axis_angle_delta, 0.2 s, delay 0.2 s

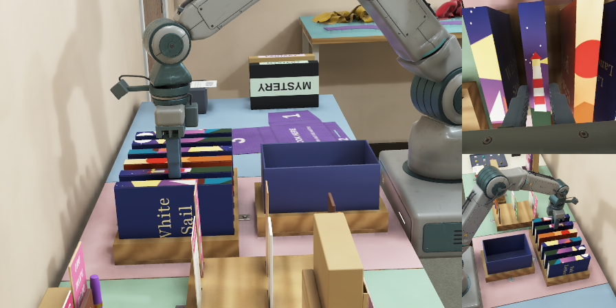R 595 188 942, 0 0 -100, 2 -100 0, 26. Camera 459 1358 1379, 3 -94 -33, -100 -2 -4

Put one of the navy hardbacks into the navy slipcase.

position: -0.1 0.0 6.4; rotation: -0.63 -0.67 0.40 0.1; gripper: 0.0
